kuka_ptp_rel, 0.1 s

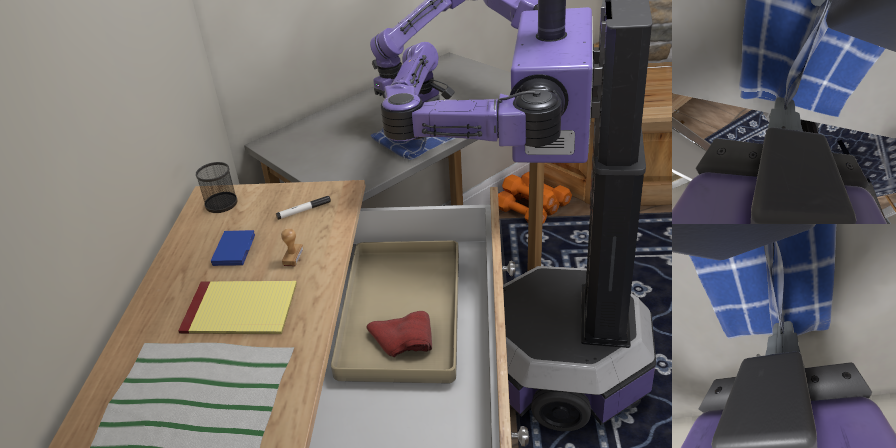R joints 112 47 61 106 -50 -86 -63, 503 -166 135, -4 4 -100, 64 77 1, 3. L joints 90 3 88 95 -61 -106 90, 411 -81 135, 6 -3 -100, -58 -82 -1, 3. Torso joints 632. Base. Camera 30 1670 1093, 30 -76 -57, -95 -27 -14

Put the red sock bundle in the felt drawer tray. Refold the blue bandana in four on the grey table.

R: PTP_REL {A1 -0.28, A2 2.15, A3 -0.46, A4 1.70, A5 -1.42, A6 0.18, A7 -0.19}
R: GRIP(5.5)
L: PTP_REL {A1 -0.56, A2 -1.56, A3 -0.48, A4 -0.53, A5 -0.77, A6 0.49, A7 0.87}
L: GRIP(0.0)
